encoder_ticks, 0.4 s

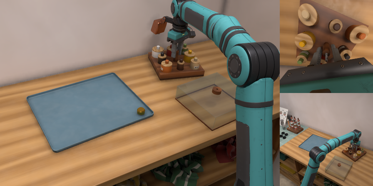R joints -6 21 78 0 81 -32, 863 89 74, 0 0 -100, -62 79 0, 33. Base. Camera -353 460 748, 80 -13 -59, -13 -99 4
1975,2286,2931,2046,2973,1688,33,0,0,2048

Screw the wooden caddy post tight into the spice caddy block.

1976,2285,2932,2048,2971,1028,33,0,0,2048
